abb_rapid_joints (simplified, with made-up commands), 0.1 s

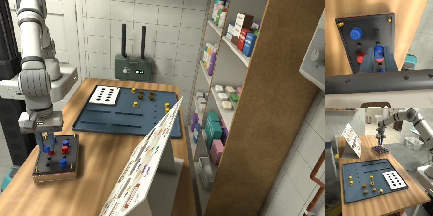R joints 67 47 72 0 61 9, 321 -607 92, 0 0 -100, -97 -25 0, 19. Torso joints 485. Base. Camera 643 -1196 614, 4 86 -50, 99 1 10
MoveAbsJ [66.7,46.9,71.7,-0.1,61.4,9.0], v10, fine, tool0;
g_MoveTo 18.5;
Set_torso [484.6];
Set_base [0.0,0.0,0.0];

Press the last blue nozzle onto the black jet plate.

MoveAbsJ [66.5,47.8,72.1,-0.1,60.2,9.1], v60, fine, tool0;
g_MoveTo 9.6;
